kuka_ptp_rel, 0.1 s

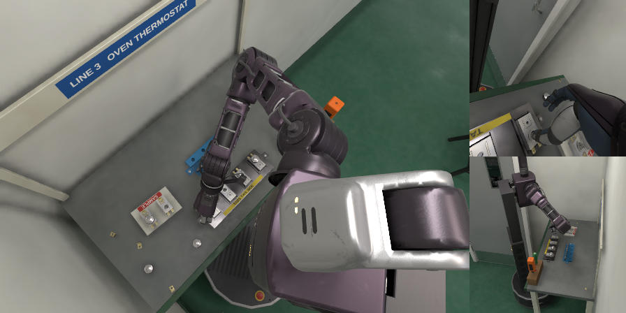R joints 40 54 -102 121 36 -30 -5, 232 -74 899, 0 -1 -100, 7 100 -1, 42, tips 12 12 105, 20 66 105, 5 67 105, -8 34 55, -18 32 50. Torso joints 854. Base. Camera 186 53 1824, 1 -32 -95, -97 -23 6

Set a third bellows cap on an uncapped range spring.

PTP_REL {A1 -1.60, A2 -4.33, A3 2.04, A4 -1.84, A5 -1.73, A6 -2.88, A7 2.99}
GRIP(41.7)
